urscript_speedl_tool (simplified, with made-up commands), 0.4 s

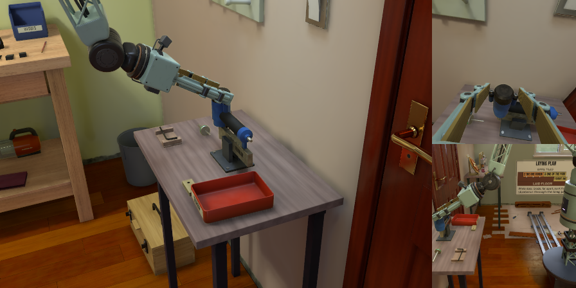R -11 481 1177, 79 50 35, 41 0 -91, 84. Base. Camera 672, -2 48 88, 100 3 0

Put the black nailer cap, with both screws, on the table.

speedl(in_tool([0.009, 0.000, -0.005, 0.00, 0.00, 0.00]), a=5)
rq_move(142)
set_base([0.000, 0.000, 0.000])
